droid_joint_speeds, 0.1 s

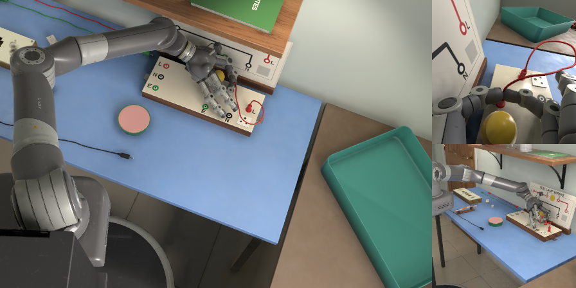R joints -22 101 -77 81 22 53 150, 569 -439 71, -27 -83 -48, -96 25 11, 0, tips 0 -14 157, 30 98 175, 0 8 159, -30 96 176. Torso joints 764. Base. Camera -256 -244 1410, 42 -9 -90, 1 -99 11

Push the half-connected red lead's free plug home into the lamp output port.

[-0.01, 0.01, 0.01, 0.01, 0.00, 0.00, 0.01, 1.00, 0.000, -0.058, 0.031, 0.000, 0.063, -0.036, 0.000, 0.078, 0.049, 0.000, 0.070, -0.035, 0.003, 0.000, 0.000, 0.00]
